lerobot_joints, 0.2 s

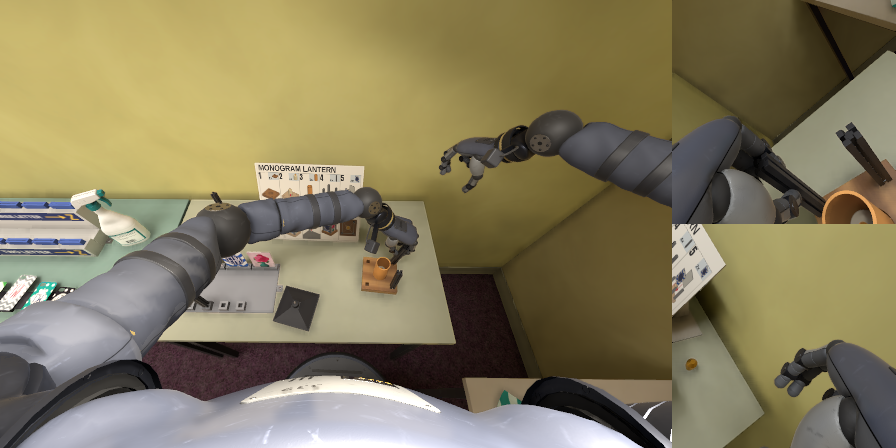R joints 85 63 -97 99 80 -43 9, 573 -280 292, 0 0 -100, 87 50 0, 55, tips 15 12 124, 24 82 126, 7 82 125, -10 40 66, -21 39 59. L joints 57 1 -90 62 88 -43 -44, 460 -165 103, -1 -4 -100, 8 100 -4, 0, tips 16 -40 122, 15 -63 126, 7 -45 62, -10 -43 55, -22 -42 51. Torso joints 787. Base. Camera 118 3 757, 55 2 -83, 4 -100 0
{"right_j1.pos": 85.2, "right_j2.pos": 63.4, "right_j3.pos": -96.5, "right_j4.pos": 99.4, "right_j5.pos": 80.3, "right_j6.pos": -43.0, "right_j7.pos": 9.4, "right_grip.pos": 57, "right_thumb_x.pos": 15.0, "right_thumb_y.pos": 11.7, "right_thumb_z.pos": 124.4, "right_index_x.pos": 24.0, "right_index_y.pos": 81.6, "right_index_z.pos": 125.6, "right_middle_x.pos": 6.6, "right_middle_y.pos": 81.6, "right_middle_z.pos": 125.0, "right_ring_x.pos": -9.7, "right_ring_y.pos": 40.0, "right_ring_z.pos": 66.1, "right_little_x.pos": -21.1, "right_little_y.pos": 39.4, "right_little_z.pos": 59.5, "left_j1.pos": 57.4, "left_j2.pos": 0.6, "left_j3.pos": -89.9, "left_j4.pos": 62.2, "left_j5.pos": 88.1, "left_j6.pos": -43.3, "left_j7.pos": -43.6, "left_grip.pos": 0, "left_thumb_x.pos": 16.5, "left_thumb_y.pos": -39.9, "left_thumb_z.pos": 121.8, "left_index_x.pos": 15.1, "left_index_y.pos": -63.4, "left_index_z.pos": 125.6, "left_middle_x.pos": 6.7, "left_middle_y.pos": -45.4, "left_middle_z.pos": 62.3, "left_ring_x.pos": -10.3, "left_ring_y.pos": -43.2, "left_ring_z.pos": 55.5, "left_little_x.pos": -22.0, "left_little_y.pos": -41.6, "left_little_z.pos": 50.9, "t1.pos": 786.5, "forward.pos": 0.0, "left.pos": 0.0, "turn_left.pos": 0.0}

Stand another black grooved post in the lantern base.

{"right_j1.pos": 85.2, "right_j2.pos": 63.1, "right_j3.pos": -96.5, "right_j4.pos": 98.9, "right_j5.pos": 80.7, "right_j6.pos": -43.0, "right_j7.pos": 9.0, "right_grip.pos": 57, "right_thumb_x.pos": 15.0, "right_thumb_y.pos": 11.7, "right_thumb_z.pos": 124.4, "right_index_x.pos": 24.0, "right_index_y.pos": 81.8, "right_index_z.pos": 125.6, "right_middle_x.pos": 6.6, "right_middle_y.pos": 81.1, "right_middle_z.pos": 124.9, "right_ring_x.pos": -9.8, "right_ring_y.pos": 40.0, "right_ring_z.pos": 66.2, "right_little_x.pos": -21.7, "right_little_y.pos": 39.4, "right_little_z.pos": 58.9, "left_j1.pos": 56.4, "left_j2.pos": 0.2, "left_j3.pos": -90.1, "left_j4.pos": 60.1, "left_j5.pos": 88.3, "left_j6.pos": -43.3, "left_j7.pos": -45.3, "left_grip.pos": 0, "left_thumb_x.pos": 16.8, "left_thumb_y.pos": -48.8, "left_thumb_z.pos": 119.0, "left_index_x.pos": 17.8, "left_index_y.pos": -46.6, "left_index_z.pos": 120.5, "left_middle_x.pos": 6.6, "left_middle_y.pos": -45.2, "left_middle_z.pos": 62.2, "left_ring_x.pos": -10.6, "left_ring_y.pos": -43.5, "left_ring_z.pos": 55.3, "left_little_x.pos": -21.4, "left_little_y.pos": -41.0, "left_little_z.pos": 51.6, "t1.pos": 785.9, "forward.pos": 0.0, "left.pos": 0.0, "turn_left.pos": 0.0}
